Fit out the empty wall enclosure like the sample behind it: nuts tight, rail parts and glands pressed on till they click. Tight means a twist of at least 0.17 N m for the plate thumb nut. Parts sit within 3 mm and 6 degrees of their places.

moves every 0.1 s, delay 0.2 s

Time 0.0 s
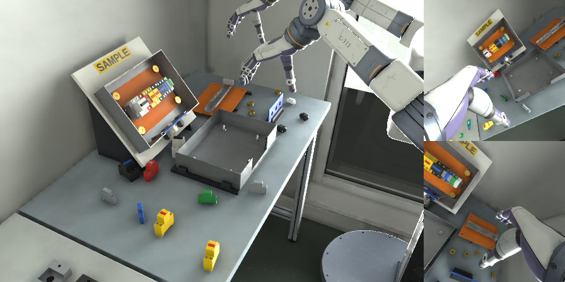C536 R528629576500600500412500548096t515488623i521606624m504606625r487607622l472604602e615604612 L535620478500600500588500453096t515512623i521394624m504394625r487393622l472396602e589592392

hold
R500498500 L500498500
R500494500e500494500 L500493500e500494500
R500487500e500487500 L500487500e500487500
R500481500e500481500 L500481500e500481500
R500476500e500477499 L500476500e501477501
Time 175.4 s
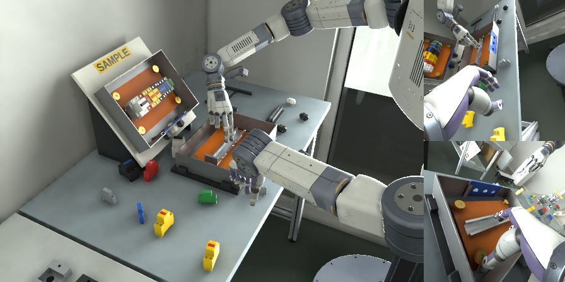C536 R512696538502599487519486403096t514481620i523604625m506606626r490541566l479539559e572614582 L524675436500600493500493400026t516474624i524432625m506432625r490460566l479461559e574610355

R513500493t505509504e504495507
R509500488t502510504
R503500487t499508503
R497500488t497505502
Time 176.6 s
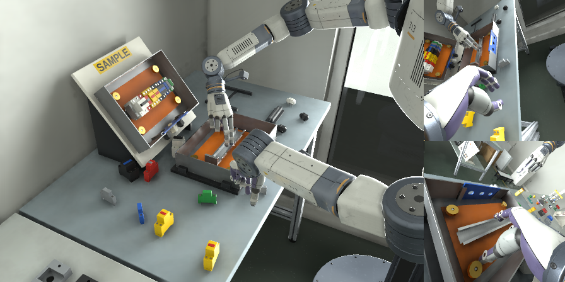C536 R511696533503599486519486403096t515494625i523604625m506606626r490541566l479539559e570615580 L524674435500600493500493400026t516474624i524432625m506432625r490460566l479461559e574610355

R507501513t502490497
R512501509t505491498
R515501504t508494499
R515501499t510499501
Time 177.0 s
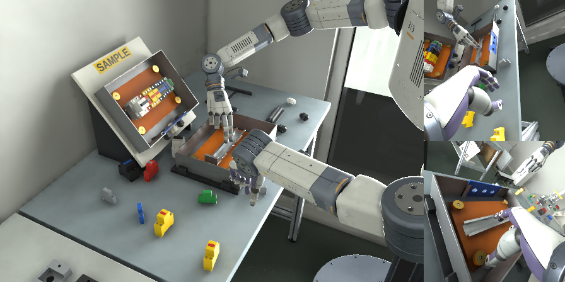C536 R511696537502599486519486403096t507486621i523604625m506606626r490541566l479539559e571615581 L524675436500600493500493400026t516474624i524432625m506432625r490460566l479461559e574610355

R513501494t511503503
R509501489t509507504e501497503
R504500487t506509504
R498500487t501509504
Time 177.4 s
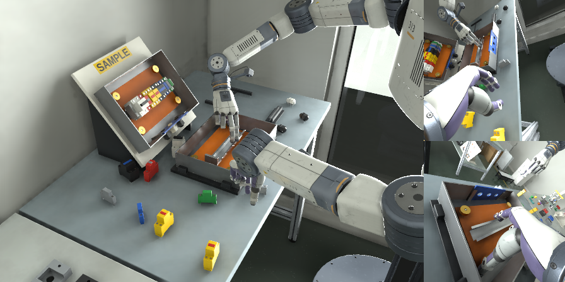C536 R516697537502599487519486403096t517478619i523604625m506606626r490541566l479539559e575614585 L524674436500600493500493400026t516474624i524432625m506432625r490460566l479461559e574610355

R494500489t498507503
R490500493t497504502
R488500498t495502501
R488500503t496499500
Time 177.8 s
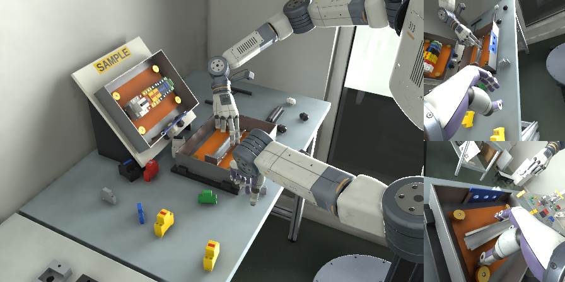C536 R515697532503599486519486403096t521489624i523604625m506606626r490541566l479539559e573613584 L524674436500600493500493400026t516474624i524432625m506432625r490460566l479461559e574610355

R490500507t496497499
R493500511t495494498
R497501514t495490497
R502501515t497488496
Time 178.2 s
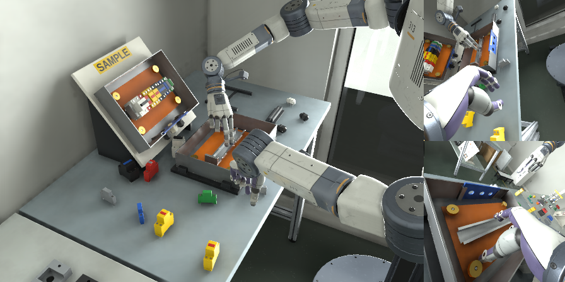C536 R511696533503599486519486403094t516496625i523604625m506606626r490541566l479539559e570615580 L524674435500600493500493400026t516474624i524432625m506432625r490460566l479461559e574610355

R507501513t501488497
R512500509t504490497
R514500504t505493498
R514501498t507497500e507495509
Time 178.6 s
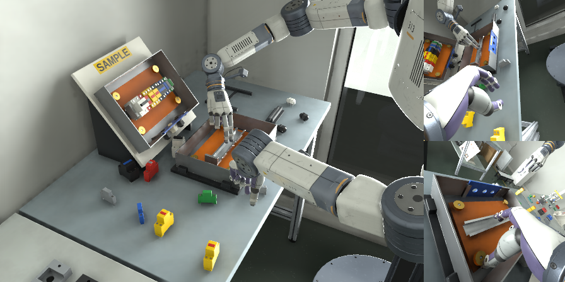C536 R512696537502599486519486403096t510486622i523604625m506606626r490541566l479539559e571615581 L524674436500600493500493400026t516474624i524432625m506432625r490460566l479461559e574610355

R512501493t507502501
R508501490t506506503
R503501489t503509504
R498500488t501510504
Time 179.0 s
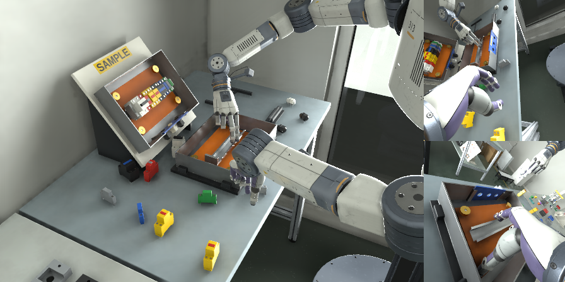C536 R517697536502599487519486403096t517478619i523604625m506606626r490541566l479539559e575613585 L524674436500600493500493400026t516474624i524432625m506432625r490460566l479461559e574610355

R493500488t498510504
R489500492t495509503
R487500497t493506502
R486500502t490504501
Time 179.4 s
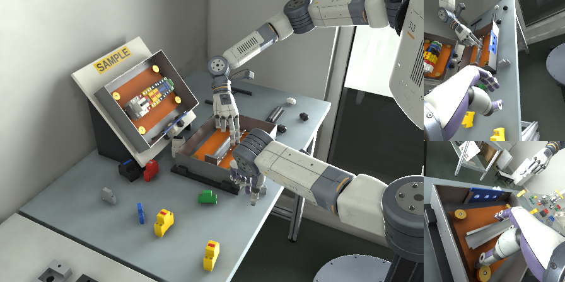C536 R516697532503599487518486403096t525486623i523604625m506606626r490541566l479539559e574614584 L524674436500600493500493400026t516474624i524432625m506432625r490460566l479461559e574610355

R488500506t490500500
R493500511t492497499
R497500511t494494498
Rt500493498
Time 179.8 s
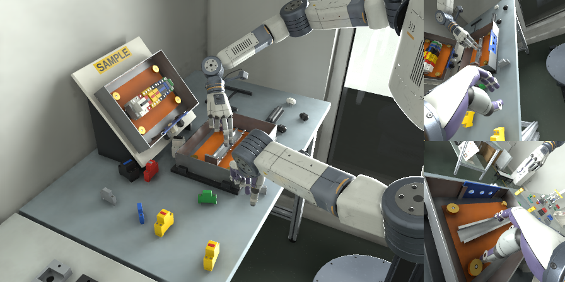C536 R510697533503599486519486403096t514495625i523604625m506606626r490541566l479539559e570615580 L524675435500600493500493400026t516474624i524432625m506432625r490460566l479461559e574610355

Rt502494499
Rt504495499
Rt505495499
Rt506495499
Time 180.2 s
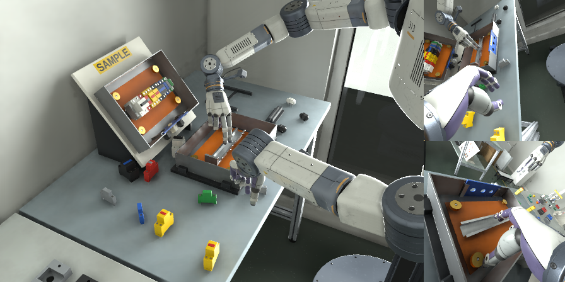C536 R510697535503599486519486403096t510490623i523604625m506606626r490541566l479539559e570615580 L524674436500600493500493400026t516474624i524432625m506432625r490460566l479461559e574610355

R500500500t506495499
R496500493t507496499
R495500486
R509500484t505498500e502495505
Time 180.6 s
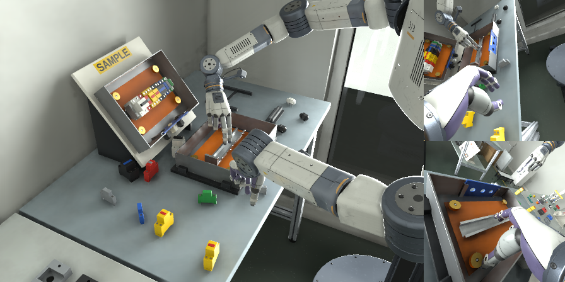C536 R510697535503599486519486403096t512488623i523604625m506606626r490541566l479539559e570615579 L524674436500600493500493400026t516474624i524432625m506432625r490460566l479461559e574610355

R525499487t500502501
R529499503t498503501
R523499517
R507500517
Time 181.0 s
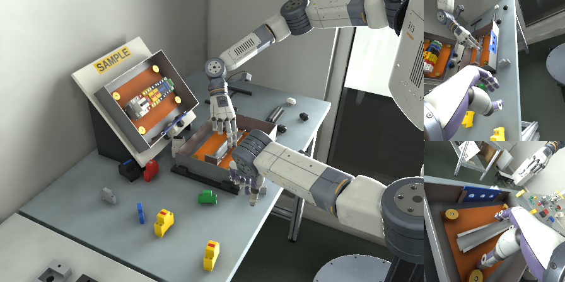C536 R515697529503599487519486403096t517486622i523604625m506606626r490541566l479539559e571614581 L524675435500600493500493400026t516474624i524432625m506432625r490460566l479461559e574610355

R494501507
R490501496
R491501491t498500500
R490500492
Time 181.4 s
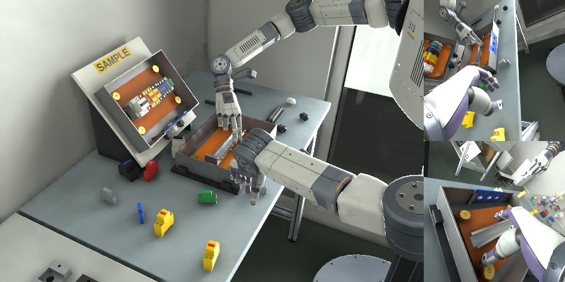C536 R517697534503599486519486403096t518488623i523604625m506606626r490541566l479539559e575613586 L524674436500600493500493400026t516474624i524432625m506432625r490460566l479461559e574610355

R487499495t491503501
R485499498
R484499502t484505502
R486499506t480504501
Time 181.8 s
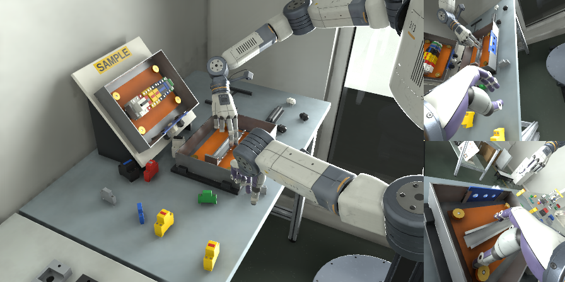C536 R515697533503599487517486402096t529485622i523604625m506606626r490541566l479539559e573614583 L525674436500600493500493400026t516474624i524432625m506432625r490460566l479461559e574610355

R488500509e493498493
R490500507t474498500
Rt470494498
Rt467491497
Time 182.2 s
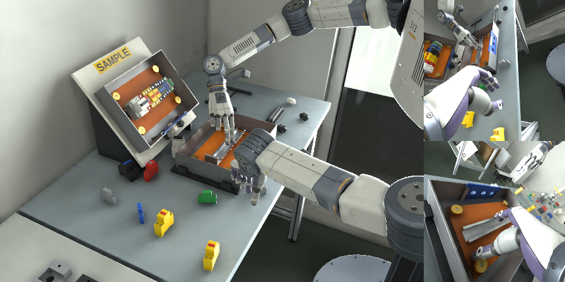C536 R512696535504599487516486402095t535495624i523604625m506606626r490541566l479539559e571615581 L525674435500600493500493400026t516474624i524432625m506432625r490460566l479461559e574610355

Rt466489496
R493500501500496502500t470501499i500494501m500494500
R502494499501491503500t478509500i500488501m500488500
R511487496503486503500t482508500m500489500
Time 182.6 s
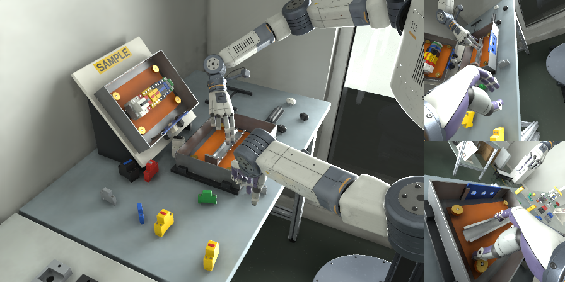C536 R513696535504599487516486402095t533495624i523604625m506606626r490541566l479539559e571614581 L525674435500600493500493400026t516474624i524432625m506432625r490460566l479461559e574610355

R507486496504485503500t486506499i500495499m500489500
R501492501505487503500t491491499i500493499m500488500
R498498506504488502500t499488498i500491500m500488500
R496499509504489501500i500491500m500488500
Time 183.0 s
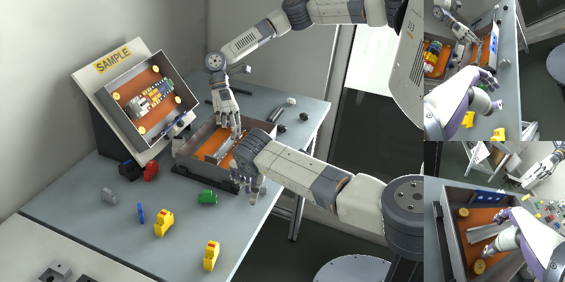C536 R516693535502600492531492405072t515504627i523591626m506591626r490541566l479539559e572611583 L524674436500600493500493400026t516474624i524432625m506432625r490460566l479461559e574610355

R495501510504490501500i500490500m500488500
R496502509504490502500i500490500m500488500
R496501509504490502500i500488500m500494500
R496500509504490502500i500494500m500496500
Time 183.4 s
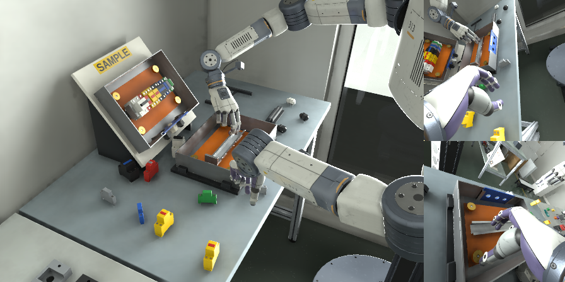C536 R514693539501600498545498411070t515492624i523578626m506574626r490541566l479539559e569610580 L524674436500600493500493400026t516474624i524432625m506432625r490460566l479461559e574610355

R494501512504490503500t500504501i500498499m500498499
R494502516504489503500t500516502i500495498m500492497r500500499l500501499
R495502517503493502500t500510500i500498500m500499500r500500501l500501500e495496496
R496503516t500506499
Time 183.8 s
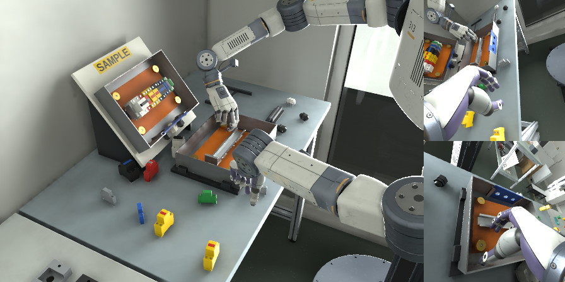C536 R512693544497600503558505418059t515495625i523570625m506568625r490541566l479539559e566609578 L524674435500600493500493400026t516474624i524432625m506432625r490460566l479461559e574610355

R497506510t500503498l500500501
R498510507t500506499 L500500500
R499514505t500514499
R498515505t500513498i500494498m500495498r500500498l500500499
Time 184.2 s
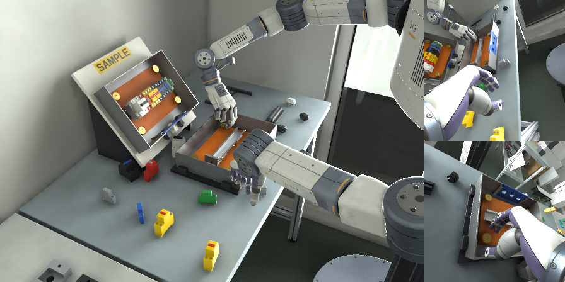C536 R511694548495600506561508421041t515513625i523568626m506568625r490541567l479539560e565609577 L525674435500600493500493400026t516474624i524432625m506432625r490460566l479461559e574610355

R498508501t501523495i499488497m500489496r500500497l500500497
Rt502524493i499487496m500488495l501500497
R501499499t501513496i499488497m500489497r500500497l501501497
Rt499495502i500506501m500507502r500500502l500500502
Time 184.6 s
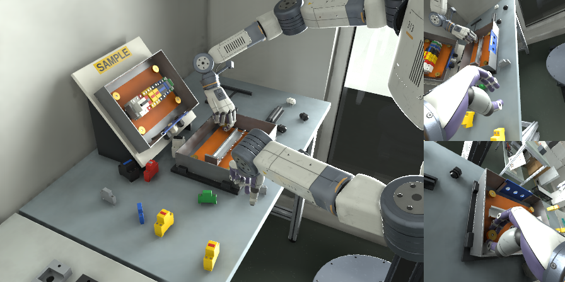C536 R510698550495600506561507421018t516530623i523563624m506562623r491541564l479539557e565611575 L524675436500600493500493400026t516474624i524432625m506432625r490460566l479461559e574610355

Rt499499501i500503501m500503502
Rt500512497i499497499m500497499r499500501l500500501
R499500501t502525492i498487497m499487496r499500497l500500497
Rt503531487i498484495m499485493r500500497l501500497
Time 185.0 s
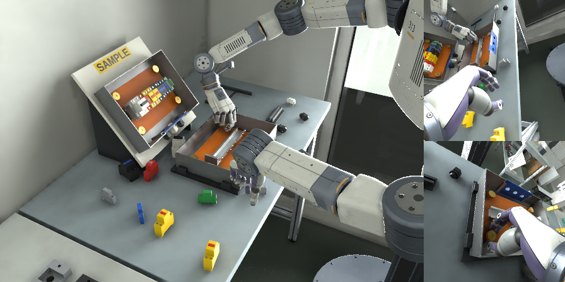C536 R511698550495600505561507421022t515528624i524565625m506565625r491540565l479539559e565611575 L524674436500600493500493400026t516474624i524432625m506432625r490460566l479461559e574610355

Rt504529488r500500497l501501498
Rt504529488i498483494m499485493r500500497l501501498
Rt505529488l500500498
R500499501500505500500t504526490i498485495m500487495r500500497l500500498
